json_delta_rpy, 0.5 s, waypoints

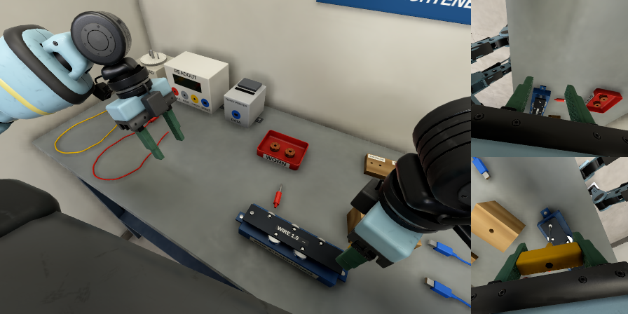R 348 -113 150, 1 -1 -100, -87 49 -1, 75. L 417 273 158, -7 -33 -94, 98 -17 -1, 54. Base. Camera 174 27 485, 61 23 -76, 36 -93 0

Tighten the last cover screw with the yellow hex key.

{"right": {"position": {"x": -0.2, "y": 0.1, "z": -6.5}, "rotation": {"roll": 0.0, "pitch": 0.0, "yaw": -1.8}, "grip": 0.58}, "left": {"position": {"x": 0.0, "y": 0.0, "z": -0.3}, "rotation": {"roll": 0.1, "pitch": 0.1, "yaw": 0.0}}, "base": {"forward": -0.1, "left": 0.0, "turn_left": 0.0}}
